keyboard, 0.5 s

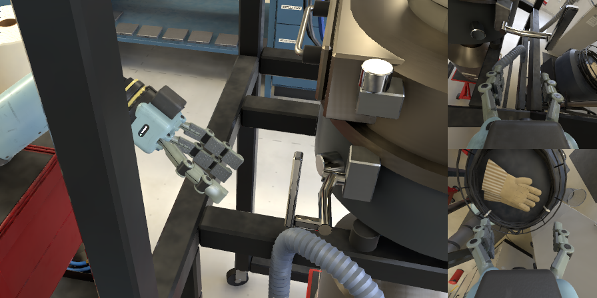R 88 361 -278, 0 100 0, 52 0 -85, 104. L -1 449 464, 77 54 -34, -17 -34 -93, 70. Camera 617, 0 65 76, 100 1 0

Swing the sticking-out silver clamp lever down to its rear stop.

L> d25 r23 s41 k3 e6 l18
